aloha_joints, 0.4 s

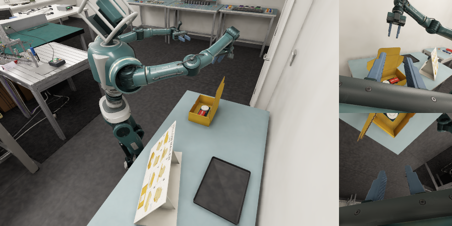R joints 96 22 -69 38 -81 102 -69, 621 -186 407, -1 42 -91, -100 0 1, 38. L joints 88 35 -93 42 3 84 85, 614 171 431, 0 -100 1, -100 0 0, 38. Torso joints 490. Base. Camera -131 -1030 926, 33 68 -66, 89 -45 -1
[1.529, 0.616, -1.627, 0.726, 0.056, 1.462, 1.486, 0.34, 1.677, 0.382, -1.199, 0.664, -1.408, 1.773, -1.200, 0.35, 0.490, 0.000, 0.000, 0.000]

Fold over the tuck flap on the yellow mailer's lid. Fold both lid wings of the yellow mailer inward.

[1.528, 0.614, -1.627, 0.721, 0.056, 1.465, 1.486, 0.34, 1.677, 0.380, -1.199, 0.658, -1.409, 1.773, -1.203, 0.35, 0.490, 0.006, 0.015, -0.045]
